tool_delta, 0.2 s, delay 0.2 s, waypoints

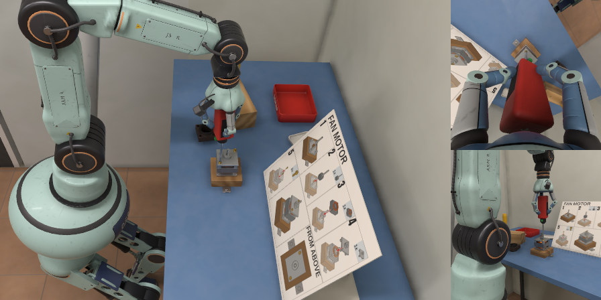R 45 766 774, 2 100 2, -31 -2 95, 39, tips 0 -26 144, 26 13 145, -26 13 145. Base. Camera 998, 5 74 67, 100 -7 0

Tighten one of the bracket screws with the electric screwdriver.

R500500508500500500486t500520490i468484481m532484481 B500500500
